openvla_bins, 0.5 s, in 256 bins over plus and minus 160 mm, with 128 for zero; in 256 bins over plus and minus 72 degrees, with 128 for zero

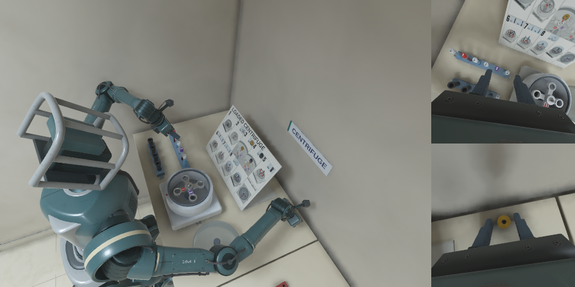R 359 325 1107, 52 37 77, 40 69 -60, 46. L -186 -48 1107, 39 40 83, 54 64 -55, 48. Base. Camera 1050, 3 -67 -75

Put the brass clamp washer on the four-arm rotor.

128 130 130 128 128 128 106 128 128 128 128 128 128 112 128 128 128
